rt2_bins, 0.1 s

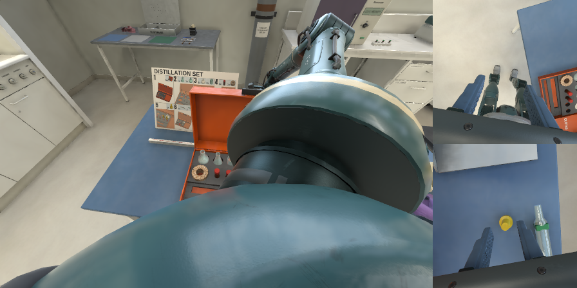R 265 -703 68, 19 13 -97, 55 -84 -1, 37. L 360 104 434, 9 1 -100, 0 -100 -1, 60. Base. Head -55 50. Camera 74 -63 571, 37 -53 -77, -82 -57 0

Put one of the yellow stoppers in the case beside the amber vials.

0 128 128 122 128 128 128 176 128 128 128 128 128 128 115 128 128 128 128 128
